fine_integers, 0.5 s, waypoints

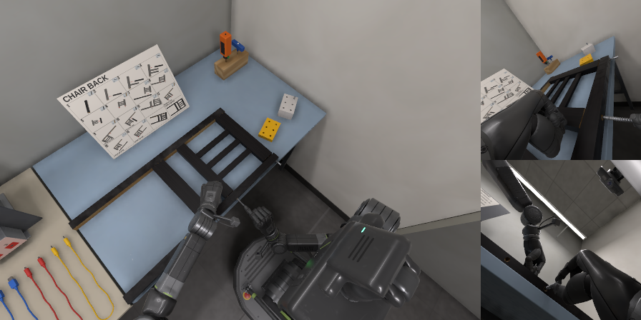R 363 -32 13, 100 -2 7, -6 6 100, 0, tips 16 38 124, 17 54 126, 6 45 63, -10 43 56, -22 42 51. L 491 3 34, 15 -32 -93, -61 71 -35, 0, tips 21 -44 80, 17 -48 124, 6 -44 75, -10 -41 66, -22 -39 60. Base. Camera 276 184 930, 26 -34 -90, -71 -70 7
36347,-3191,1337,11293,11711,11757,0,1572,3777,12374,1716,5423,12588,646,4460,6285,-986,4322,5612,-2195,4223,5101,49051,326,3435,-10420,28717,-5598,0,2120,-4422,8023,1723,-4759,12441,579,-4371,7482,-975,-4053,6607,-2212,-3882,6011,0,0,0

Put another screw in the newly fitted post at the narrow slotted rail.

36742,-3179,1258,11292,11717,11754,29,1707,4593,12104,1828,4481,12255,646,4459,6273,-996,4345,5599,-2163,4227,5106,48874,421,2657,-10477,28805,-5415,0,2082,-4370,8086,1734,-4426,12322,577,-4371,7473,-977,-4053,6598,-2272,-3900,6052,2,12,3
